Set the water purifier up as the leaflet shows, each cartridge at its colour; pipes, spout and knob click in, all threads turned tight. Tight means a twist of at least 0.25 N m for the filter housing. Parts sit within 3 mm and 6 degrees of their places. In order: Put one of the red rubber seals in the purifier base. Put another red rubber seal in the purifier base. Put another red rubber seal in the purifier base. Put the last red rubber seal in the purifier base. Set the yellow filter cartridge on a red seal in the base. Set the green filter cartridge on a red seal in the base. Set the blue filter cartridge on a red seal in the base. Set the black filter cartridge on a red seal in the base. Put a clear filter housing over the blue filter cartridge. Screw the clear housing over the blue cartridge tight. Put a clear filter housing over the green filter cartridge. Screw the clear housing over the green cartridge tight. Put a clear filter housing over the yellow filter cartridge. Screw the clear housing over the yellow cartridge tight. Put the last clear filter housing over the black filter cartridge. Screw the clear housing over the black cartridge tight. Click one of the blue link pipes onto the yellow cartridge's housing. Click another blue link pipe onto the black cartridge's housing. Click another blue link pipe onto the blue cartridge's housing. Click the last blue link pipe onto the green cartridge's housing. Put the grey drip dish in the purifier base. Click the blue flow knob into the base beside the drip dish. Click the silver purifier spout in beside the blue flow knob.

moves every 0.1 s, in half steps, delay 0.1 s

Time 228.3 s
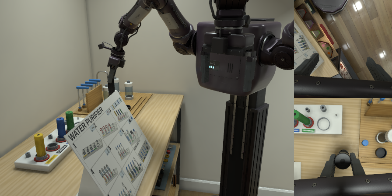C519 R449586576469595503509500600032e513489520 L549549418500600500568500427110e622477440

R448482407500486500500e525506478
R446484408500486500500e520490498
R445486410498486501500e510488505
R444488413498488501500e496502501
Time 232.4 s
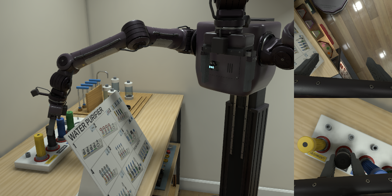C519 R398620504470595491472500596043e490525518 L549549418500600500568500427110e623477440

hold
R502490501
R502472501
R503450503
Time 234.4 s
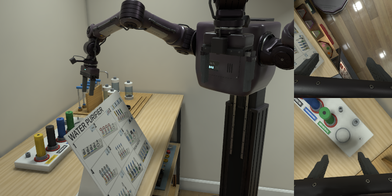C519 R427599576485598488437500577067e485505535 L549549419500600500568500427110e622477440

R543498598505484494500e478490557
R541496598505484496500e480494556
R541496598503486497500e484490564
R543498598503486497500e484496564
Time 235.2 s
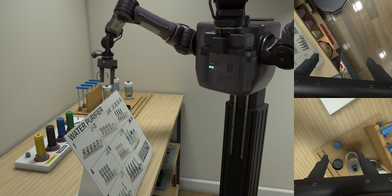C519 R444599618493599491421500561067e479502560 L549549419500600500568500427110e622477440

R541500598505486496500e494514569
R541500598506486498500e504504574
R541502598504484499500e506508575
R543502600504484499500
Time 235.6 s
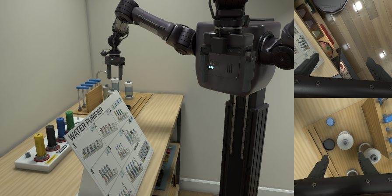C519 R453600642497600494413500550067e479504581 L548549419500600500568500427110e622477440

R541504600506484498500
R541508598506484498500e512526574
R540510596506486498500e524518578
R539514593506486498500e527522573
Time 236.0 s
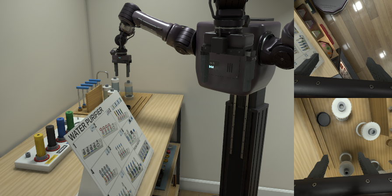C519 R462602665499600497408500539067e482509598 L548549419500600500568500427110e622477440

R535520579504488499500
R527524561504490499500
R514526533
R506520513502498501500
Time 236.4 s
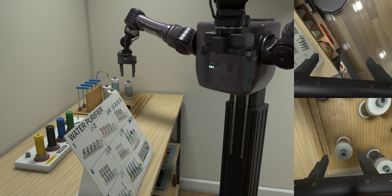C519 R467607678500600499405501532067e486516609 L549549419500600500568500427110e622477440

R503510503
hold
hold
hold
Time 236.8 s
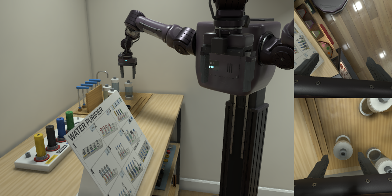C519 R467609678500600500405500532067e486517609 L549549419500600500568500427110e622477440

R502508499
R502520499
R502532499
R502538499
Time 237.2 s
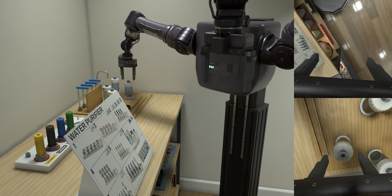C519 R467613678500600500405500532067e486519610 L549549419500600500568500427110e622477440

R502538499
R502532501
R502522499
R504514499
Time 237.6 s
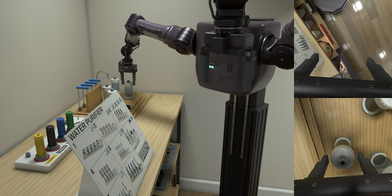C519 R467620678500600500405500532067e486522611 L548549419500600500568500427110e622477440

R504506499
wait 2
R502498501500500500460
R502498501500500500460
R502498499500500500460
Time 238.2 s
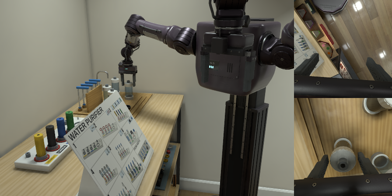C519 R467621678500600500405500532067e486522611 L549549419500600500568500427110e622477440

R502498499500500500460
R502498499500500500490
R504498499500500500490
R504498499500500500490
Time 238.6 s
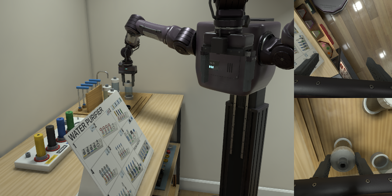C519 R467621678500600500405500532053e486522611 L549549419500600500568500427110e622477440

hold
hold
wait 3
R502474499
R501450498
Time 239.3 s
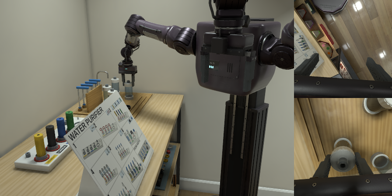C519 R467621678500600500405500532053e486522611 L548549419500600500568500427110e622477440

R495428485500494500500
R493416469500488500500
R482412449500482500500
R475422432500476500500e488442435
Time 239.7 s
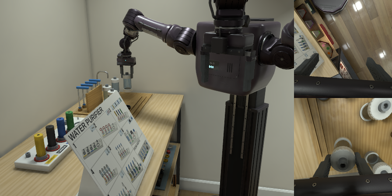C519 R464603672500600500403500524053e483513602 L549549419500600500568500427110e622477440

R468436418498470501500e492442427
R466446410498468501500e490454421
R465454406500466500500e496456420
R464462404499464498500e500462418
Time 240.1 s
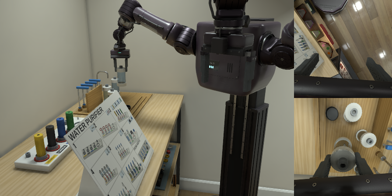C519 R456591653500600500400500500053e481501584 L548549419500600500568500427110e622477440

R464468402499462498500e498478419
R463474400500462500500e498488419
R461478399498464501500e509482426
R460480397498464501500e517476434
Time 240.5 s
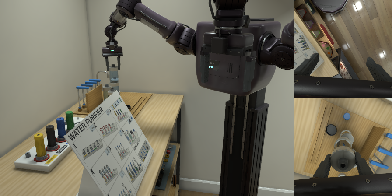C519 R449585633500600500403500475053e481498570 L548549419500600500568500427110e622477440

R461482399500462500500e518482436
R463486400500462500500
R463488399498462501500
R460490397498462501500
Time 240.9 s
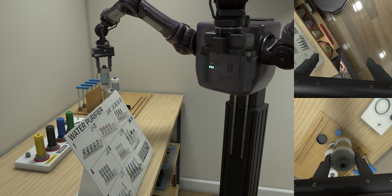C519 R439582611500600500414500448053e485494555 L549549419500600500568500427110e622477440

R461492399500462500500e514500452
R461492399500464500500e521488466
R461492399498464501500e519490473
R461492399498462501500e511502474
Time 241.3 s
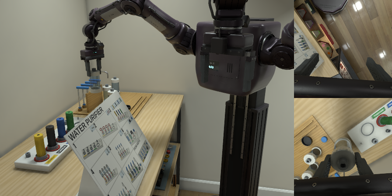C519 R429581585501600500435500424053e489493543 L548549419500600500568500427110e622477440

R461494399500462500500e504510474
R461496399501462502500e501512477
R461496399499462502500
R463496399498462501500
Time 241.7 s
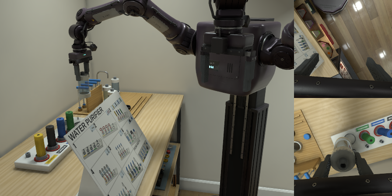C519 R419580563500600500461500408053e490495538 L548549419500600500568500427110e622477440

R463498399500464500500
R461502401500464500500
R461506399498462501500
R462510403498464501500
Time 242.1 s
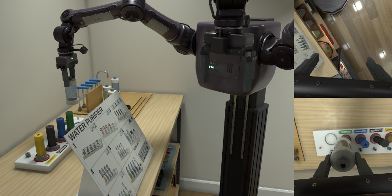C519 R410581540501600501489501401053e486502538 L549549419500600500568500427110e622477440

R468518416498468501500
R475522432498474501500
R487524458499484502500
R497522482499494502500e491524499
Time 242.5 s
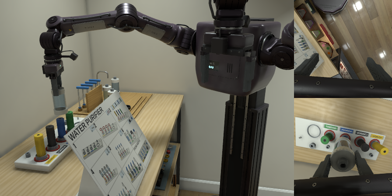C519 R404586525501600500507500400053e480510541 L548549419500600500568500427110e623477440

R503514495e495508504
Re495506506
hold
hold
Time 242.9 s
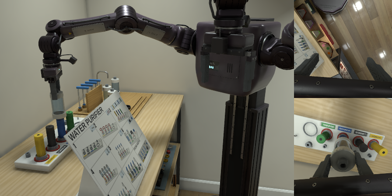C519 R403588524500600500509500400053e479512541 L549549419500600500568500427110e623477440

R506498500
hold
R504506501
R504524501
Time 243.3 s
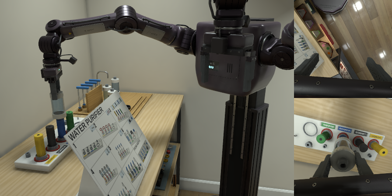C519 R403589524500600500509500400053e479512541 L549549419500600500568500427110e623477440

R502544501
R502558501
R504562501
R506562500
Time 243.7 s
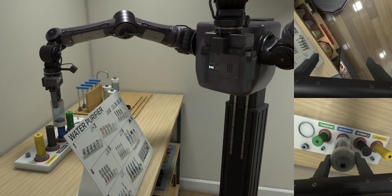C519 R403599524500600500509500400053e478517539 L548549419500600500568500427110e623477440

R504554501
R505542503
R505528503
R504514501
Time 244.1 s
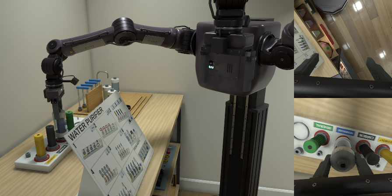C519 R403611524500600500509500400053e477524537 L548549419500600500568500427110e623477440

R506508500
R504506501
R504504501
hold
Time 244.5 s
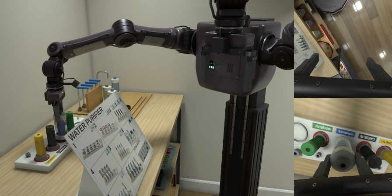C519 R403613524500600500509500400053e477525537 L549549419500600500568500427110e623477440

hold
R502502501500544500500
R502502501500588500500e497502505
R502502501500602500500e497508503
